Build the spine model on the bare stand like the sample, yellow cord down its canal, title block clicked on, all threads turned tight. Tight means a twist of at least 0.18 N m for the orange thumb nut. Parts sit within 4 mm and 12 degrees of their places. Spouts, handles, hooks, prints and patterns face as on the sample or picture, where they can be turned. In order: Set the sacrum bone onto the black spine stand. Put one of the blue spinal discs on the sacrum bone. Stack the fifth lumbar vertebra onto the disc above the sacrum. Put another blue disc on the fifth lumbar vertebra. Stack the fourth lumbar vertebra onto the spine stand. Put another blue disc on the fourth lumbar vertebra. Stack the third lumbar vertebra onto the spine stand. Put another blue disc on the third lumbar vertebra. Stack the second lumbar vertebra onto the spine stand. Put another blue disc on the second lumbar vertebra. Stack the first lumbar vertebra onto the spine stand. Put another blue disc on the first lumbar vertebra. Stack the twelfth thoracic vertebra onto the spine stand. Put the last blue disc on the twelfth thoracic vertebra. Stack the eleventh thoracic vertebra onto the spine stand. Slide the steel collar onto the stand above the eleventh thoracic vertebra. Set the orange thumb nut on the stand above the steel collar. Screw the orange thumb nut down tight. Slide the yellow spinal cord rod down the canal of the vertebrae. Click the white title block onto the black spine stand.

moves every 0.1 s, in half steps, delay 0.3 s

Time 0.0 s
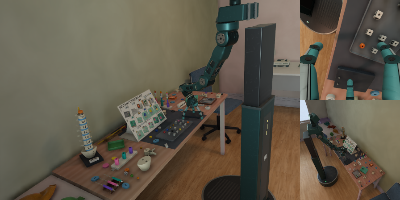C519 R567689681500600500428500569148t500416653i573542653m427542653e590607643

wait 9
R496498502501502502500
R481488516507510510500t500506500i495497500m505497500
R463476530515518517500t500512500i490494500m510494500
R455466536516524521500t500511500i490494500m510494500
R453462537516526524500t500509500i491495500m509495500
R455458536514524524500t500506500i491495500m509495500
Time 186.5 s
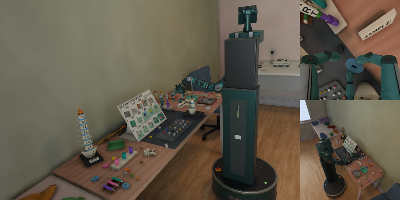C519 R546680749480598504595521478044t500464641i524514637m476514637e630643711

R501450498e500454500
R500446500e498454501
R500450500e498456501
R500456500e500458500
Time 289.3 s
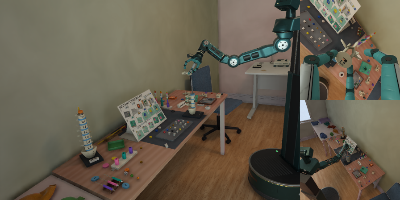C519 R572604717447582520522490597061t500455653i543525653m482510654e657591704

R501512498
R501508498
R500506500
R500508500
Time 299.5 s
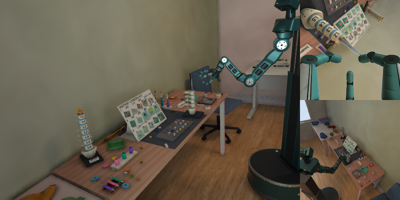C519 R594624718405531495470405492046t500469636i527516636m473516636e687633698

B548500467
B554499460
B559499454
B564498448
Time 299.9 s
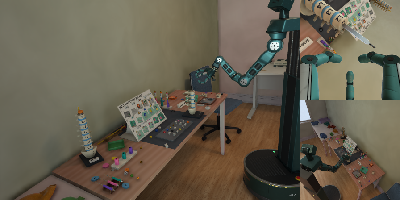C519 R585624731405531503469405494046t500469636i527516636m473516636e676633703

B568498444
B571498439
R500502502 B573497437
B573497434
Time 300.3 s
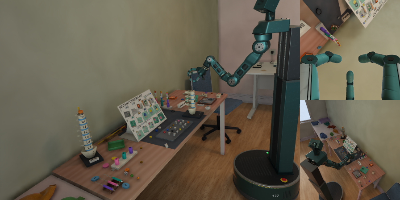C519 R570624754406531516468405499046t500469636i527516636m473516636e657633713

R502500504 B573497434
B573497435
B571497435
B567497438
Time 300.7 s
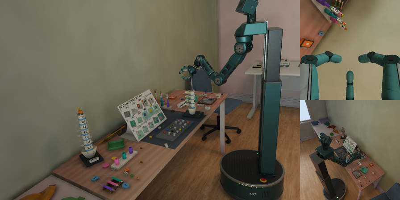C519 R556625786411531533468405505046t500469636i527516636m473516636e635633731

B563497442
B558497447
B552498453
R501498498 B545498459
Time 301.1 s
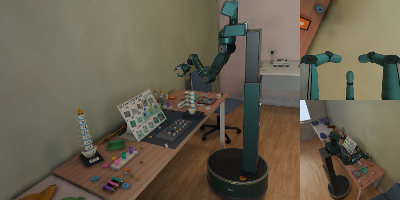C519 R550625821418531548470405510046t500469636i527516636m473516636e617633751

B538499466
B531499473
B522499481
B514500487
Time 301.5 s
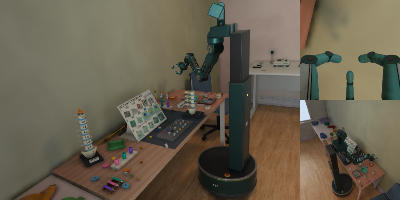C519 R549625847426531559472405514046t500469636i527516636m473516636e606633769

R500498496
hold
hold
hold
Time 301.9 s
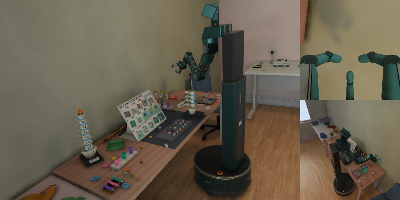C519 R550625859430531564472405516046t500469636i527516636m473516636e602633777

hold
hold
R500500500
hold
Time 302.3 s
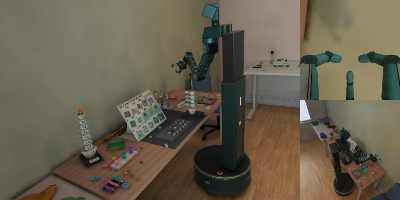C519 R550625858430531564473405516046t500469636i527516636m473516636e602633777

hold
hold
hold
R500506500
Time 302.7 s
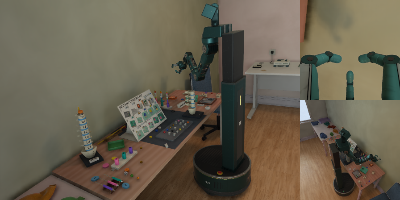C519 R550625859430531564473405516046t500469636i527516636m473516636e602633777

R500520500e500518500
R500536500e500536500
R500548500e500546500
R500548500e501546497
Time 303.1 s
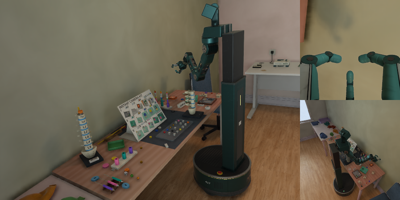C519 R550625859430531564473405516046t500469636i527516636m473516636e602634777

R500546500e499544498
R500532500e498538505
hold
hold
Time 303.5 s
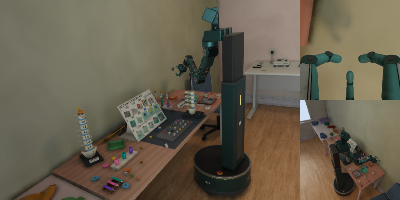C519 R550633859430531564473405516046t500469636i527516636m473516636e602642777

hold
hold
hold
R492512492505488491500
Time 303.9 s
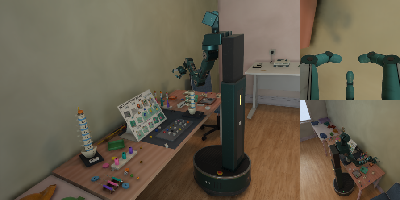C519 R550638859430531564473405516046t500469636i527516636m473516636e602647778

R485522485510476483500
R481526480511468480500
R480526478511468480500
R481526480513468479500
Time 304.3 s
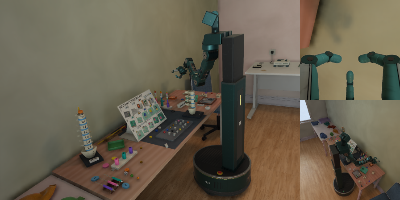C519 R549640858428533561468406512046t500469636i527516636m473516636e602647777

R481526480513468479500
R481526480511470480500
R481526480511470480500
R481526480511470480500
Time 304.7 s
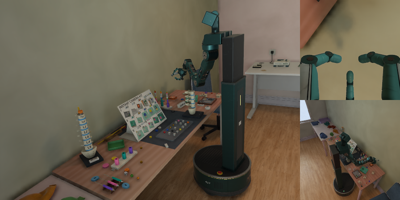C519 R545645853420539546454411495046t500469636i527516636m473516636e601647776

R481524480513470479500
R480524478513468479500
R480526478511468480500
R479526481511470480500
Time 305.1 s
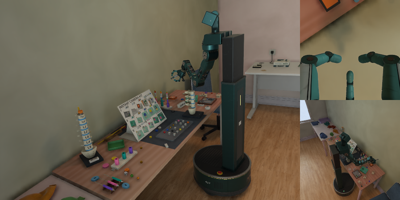C519 R541651848418547532445420477046t500469636i527516636m473516636e599647776

R479524481511470480500
R479524481513470479500
R480526478513470479500
R481526480511470480500
